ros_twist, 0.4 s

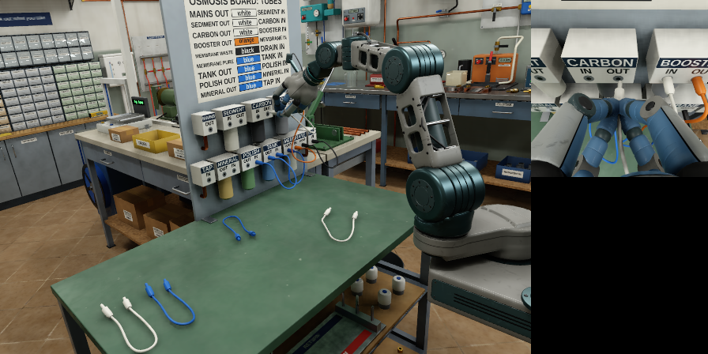R 724 4 314, 78 0 -63, -44 -71 -55, 2, tips 0 -10 158, 9 0 159, 0 11 159, -13 0 159. Base. Camera -134 903 538, 69 -64 -34, -70 -71 -8

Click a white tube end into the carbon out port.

twist: {linear: {x: 0.019, y: 0.001, z: -0.016}, angular: {x: 0.01, y: -0.06, z: 0.07}}
gripper: {position: 0.000}
thumb: {thumb_x: 0.000, thumb_y: 0.000, thumb_z: 0.000}
index: {index_x: 0.000, index_y: 0.000, index_z: 0.000}
middle: {middle_x: 0.000, middle_y: 0.000, middle_z: 0.000}
ring: {ring_x: 0.000, ring_y: 0.000, ring_z: 0.000}
cmd_vel: {linear: {x: 0.000, y: 0.000}, angular: {z: 0.000}}
